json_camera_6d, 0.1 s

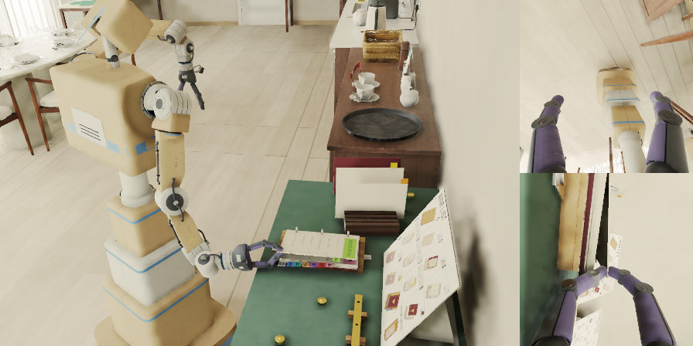R 60 247 1507, 97 -20 -14, -23 -92 -33, 0, tips 0 -6 145, 0 7 147. L -292 -295 2025, 6 87 48, 73 29 -61, 126, tips 0 75 146, 0 -74 147. Base. Camera 1007, -6 -87 -48
{"right": {"position": [0.060, 0.247, 1.507], "rotation": [0.063, -0.349, 0.935, -0.233, -0.916, -0.326], "gripper": 0.000, "thumb": [0.000, -0.006, 0.145], "index": [0.000, 0.007, 0.147]}, "left": {"position": [-0.292, -0.295, 2.025], "rotation": [0.676, -0.388, 0.626, 0.735, 0.291, -0.613], "gripper": 0.126, "thumb": [0.000, 0.075, 0.146], "index": [0.000, -0.074, 0.147]}, "base": [0.000, 0.000, 0.000]}

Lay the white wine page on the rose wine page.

{"right": {"position": [0.055, 0.250, 1.500], "rotation": [0.064, -0.350, 0.934, -0.234, -0.916, -0.327], "gripper": 0.002, "thumb": [0.000, -0.009, 0.145], "index": [0.000, 0.010, 0.146]}, "left": {"position": [-0.291, -0.295, 2.025], "rotation": [0.676, -0.389, 0.626, 0.735, 0.291, -0.613], "gripper": 0.126, "thumb": [0.000, 0.075, 0.146], "index": [0.000, -0.074, 0.147]}, "base": [0.000, 0.000, 0.000]}
